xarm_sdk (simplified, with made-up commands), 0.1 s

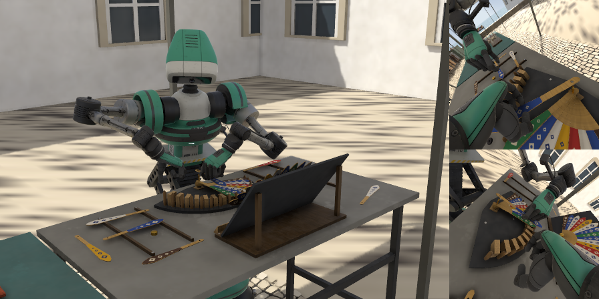R 470 -260 118, -1 1 -100, 0 100 1, 17, tips 17 24 107, 17 70 108, 6 43 74, -10 40 66, -21 39 60. L 426 -78 84, -13 -1 -99, -5 100 -1, 8, tips 18 -30 107, 18 -62 108, 6 -44 68, -10 -41 61, -22 -40 55. Base. Camera 2121 -895 757, -85 44 -28, 46 89 -1
right.set_servo_cartesian([470.0, -259.9, 117.8, 179.6, -0.3, -180.0])
right.set_gripper_position(153)
right.move_thumb(17.5, 24.2, 106.5)
right.move_index(16.8, 69.9, 108.0)
right.move_middle(6.4, 43.1, 74.3)
right.move_ring(-9.6, 40.0, 65.9)
right.move_little(-21.0, 39.0, 59.7)
left.set_servo_cartesian([425.6, -77.7, 84.3, -179.7, -7.6, -177.3])
left.set_gripper_position(71)
left.move_thumb(17.7, -29.7, 106.6)
left.move_index(17.9, -61.7, 108.4)
left.move_middle(6.4, -43.8, 68.3)
left.move_ring(-9.6, -41.1, 60.5)
left.move_little(-21.6, -40.2, 55.4)
base.move(0.0, 0.0, 0.0)

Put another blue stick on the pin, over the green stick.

right.set_gripper_position(155)
right.move_thumb(17.4, 24.7, 106.5)
right.move_index(16.8, 70.0, 108.0)
right.move_middle(6.4, 43.1, 74.5)
right.move_ring(-9.7, 40.0, 65.7)
right.move_little(-20.7, 39.0, 59.8)
left.set_servo_cartesian([426.3, -75.7, 80.0, -179.4, -8.0, -177.4])
left.set_gripper_position(47)
left.move_thumb(17.6, -30.9, 105.6)
left.move_index(18.1, -58.3, 107.2)
left.move_middle(6.4, -43.8, 68.6)
left.move_ring(-10.1, -40.9, 60.5)
left.move_little(-20.9, -39.5, 56.1)
base.move(0.1, -0.1, 0.0)
